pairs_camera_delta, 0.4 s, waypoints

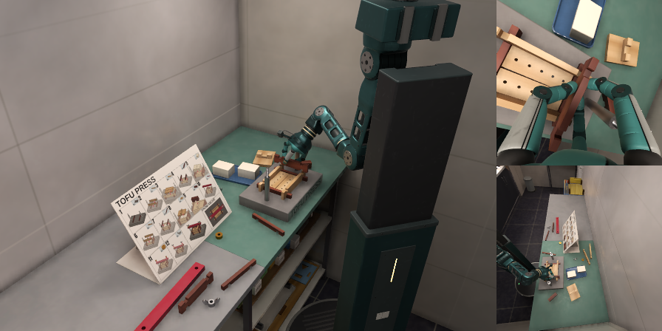R 162 -24 1713, -39 58 72, 55 -48 68, 20, tips 0 -12 152, 18 11 153, -19 11 154. Base. Camera 1001, -1 -85 -53

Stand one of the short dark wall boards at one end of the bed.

position x=+0 y=+9 z=+7 rotation rx=-2.1 ry=-1.0 rz=+0.5 grip=-15 thumb thumb_x=+0 thumb_y=+21 thumb_z=-13 index index_x=-10 index_y=-6 index_z=-4 middle middle_x=+4 middle_y=-2 middle_z=-2 | base forward=+0 left=+0 turn_left=+0.0
